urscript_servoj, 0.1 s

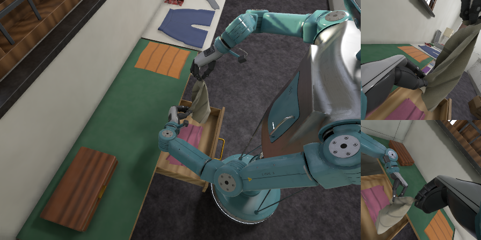R joints 66 33 -60 124 47 -91 50, 443 -77 1071, 0 0 -100, 91 42 0, 0, tips 15 41 123, 22 55 125, 5 57 125. L joints 44 12 -45 51 108 -62 -20, 468 -23 893, -57 -69 -44, -78 63 1, 0, tips 17 -41 125, 24 -52 126, 3 -47 125. Torso joints 372. Base. Camera 377 526 1696, 12 -52 -85, -96 -29 4
servoj([1.1605, 0.5783, -1.0388, 2.1658, 0.8198, -1.5968, 0.8743]) # right
rq_move(255) # right
set_thumb([0.015, 0.041, 0.123]) # right
set_index([0.022, 0.055, 0.125]) # right
set_middle([0.005, 0.057, 0.125]) # right
servoj([0.7599, 0.2032, -0.7846, 0.8919, 1.8766, -1.0747, -0.3433]) # left
rq_move(255) # left
set_thumb([0.017, -0.041, 0.125]) # left
set_index([0.024, -0.052, 0.126]) # left
set_middle([0.003, -0.047, 0.125]) # left
set_torso([0.372])
set_base([0.000, 0.000, 0.0000])

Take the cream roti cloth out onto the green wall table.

servoj([1.1589, 0.5729, -1.0422, 2.1608, 0.8075, -1.6033, 0.8886]) # right
set_thumb([0.017, 0.054, 0.118]) # right
set_index([0.021, 0.045, 0.121]) # right
set_middle([0.005, 0.052, 0.122]) # right
servoj([0.7368, 0.2652, -0.8040, 1.0129, 1.8289, -1.0181, -0.2564]) # left
set_thumb([0.018, -0.063, 0.117]) # left
set_index([0.020, -0.038, 0.121]) # left
set_middle([0.005, -0.040, 0.122]) # left
